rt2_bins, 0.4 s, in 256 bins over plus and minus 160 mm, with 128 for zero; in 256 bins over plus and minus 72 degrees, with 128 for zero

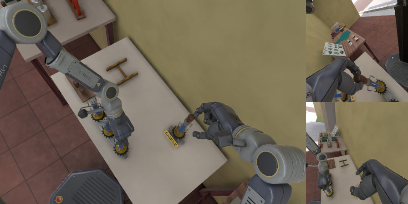R 476 -213 1391, -21 38 -90, 87 49 0, 24, tips 15 20 124, 15 74 125, 7 43 74, -10 40 66, -22 39 60. L 378 -10 1061, 1 -1 -100, 42 91 0, 22, tips 15 -27 125, 24 -63 126, 6 -65 126, -10 -42 56, -22 -41 51. Base. Camera 232 -172 1946, 37 15 -92, 59 -80 10

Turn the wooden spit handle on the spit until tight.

0 128 128 128 128 128 128 192 128 128 128 128 128 128 128 128 128 128 128 128 128 128 128 129 129 127 128 128 49 236 127 129 128 128 128 128 128 128 128 128 128 128 128 128 128 128 128 128
